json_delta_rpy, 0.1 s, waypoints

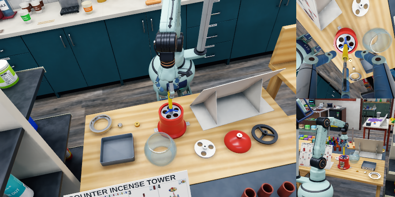R 394 -125 282, -1 0 -100, 50 -87 0, 55, tips 0 -35 147, 31 18 147, -31 18 147. Base. Camera 1082 -255 939, -71 3 -70, 16 98 -12

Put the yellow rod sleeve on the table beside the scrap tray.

{"arm": {"position": {"x": -0.2, "y": 0.3, "z": -14.1}, "rotation": {"roll": -0.2, "pitch": -0.6, "yaw": 0.0}, "thumb": {"thumb_x": 0.0, "thumb_y": -0.2, "thumb_z": 0.0}, "index": {"index_x": 0.3, "index_y": 0.2, "index_z": 0.1}, "middle": {"middle_x": 0.4, "middle_y": 0.0, "middle_z": 0.2}}, "base": {"forward": 0.0, "left": 0.3, "turn_left": 0.0}}
